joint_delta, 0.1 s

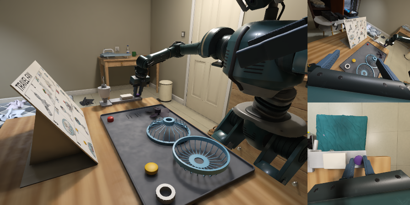R joints 32 84 -45 112 -118 84 101, 379 -484 36, 9 -30 -95, -95 -30 0, 26. L joints 32 54 19 117 -75 90 -9, 411 286 348, 51 -74 -44, -79 -60 9, 110. Torso joints 325. Base. Camera 632 473 362, -33 -87 -36, -94 35 2

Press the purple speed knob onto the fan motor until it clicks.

R501502502497507502493490 L500500500501500500500500 B500500500
